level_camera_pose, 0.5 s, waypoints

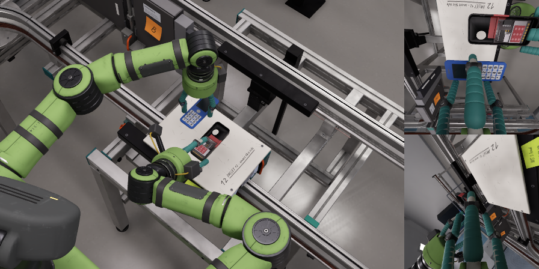R 25 1072 536, 51 56 65, -35 83 -44, 52. L 25 1058 661, 0 100 0, -17 0 -99, 63. Camera 1248, 3 88 48, 100 -3 0
R506768384551556565465583456052 L506764415500600500483500401063

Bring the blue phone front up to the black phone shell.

R502768386550557565465582455013 L512766403500600500484500401053
